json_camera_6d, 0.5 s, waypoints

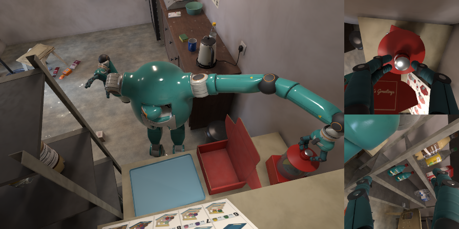R -447 -143 1166, -1 92 -39, -53 -34 -78, 126, tips 0 -75 146, 12 74 147, -12 74 147. L 607 169 855, 6 60 80, 22 77 -60, 41, tips 0 29 145, 12 -28 147, -12 -28 147. Base. Camera 1132, -6 -59 -81
{"right": {"position": [-0.447, -0.143, 1.166], "rotation": [0.848, -0.195, -0.493, -0.530, -0.337, -0.778], "gripper": 0.126, "thumb": [0.000, -0.075, 0.146], "index": [0.012, 0.074, 0.147], "middle": [-0.012, 0.074, 0.147]}, "left": {"position": [0.607, 0.169, 0.855], "rotation": [0.973, -0.213, 0.089, 0.223, 0.770, -0.598], "gripper": 0.041, "thumb": [0.000, 0.029, 0.145], "index": [0.012, -0.028, 0.147], "middle": [-0.012, -0.028, 0.147]}, "base": [0.000, 0.000, 0.000]}

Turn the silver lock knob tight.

{"right": {"position": [-0.447, -0.143, 1.166], "rotation": [0.848, -0.195, -0.493, -0.530, -0.337, -0.778], "gripper": 0.126, "thumb": [0.000, -0.075, 0.146], "index": [0.012, 0.074, 0.147], "middle": [-0.012, 0.074, 0.147]}, "left": {"position": [0.609, 0.167, 0.856], "rotation": [0.221, -0.791, 0.571, 0.973, 0.141, -0.181], "gripper": 0.040, "thumb": [0.000, 0.029, 0.146], "index": [0.012, -0.028, 0.147], "middle": [-0.012, -0.029, 0.147]}, "base": [0.000, 0.000, 0.000]}
